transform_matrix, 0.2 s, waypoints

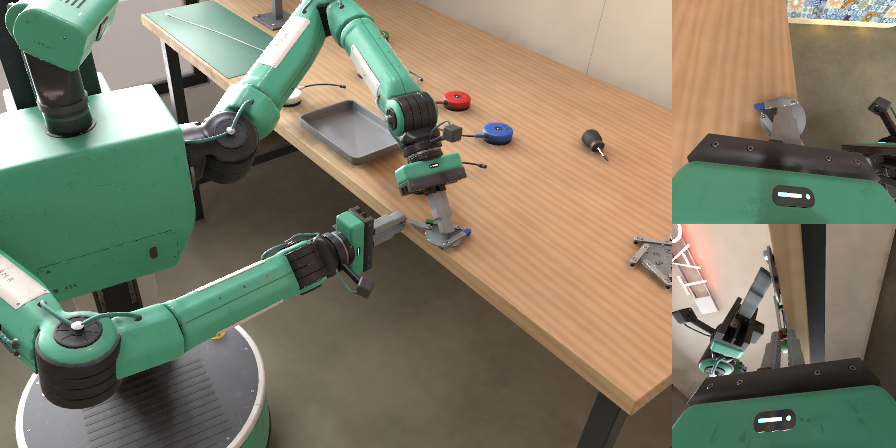R 310 479 6, -15 99 0, 0 0 -100, 10. L 378 535 22, 70 -5 -71, -9 -100 -1, 0. Camera 1070 -41 703, -70 37 -61, 46 89 0
right matrix: 0.989 0.004 -0.147 0.310 0.147 0.004 0.989 0.479 0.005 -1.000 0.003 0.006; gripper: 0.010
left matrix: 0.709 -0.086 0.700 0.378 -0.071 -0.996 -0.050 0.535 0.701 -0.014 -0.713 0.022; gripper: 0.000

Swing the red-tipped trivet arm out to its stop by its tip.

right matrix: 0.989 0.004 -0.146 0.308 0.146 0.001 0.989 0.484 0.004 -1.000 0.000 0.004; gripper: 0.008
left matrix: 0.731 -0.087 0.677 0.377 -0.067 -0.996 -0.056 0.535 0.679 -0.004 -0.734 0.009
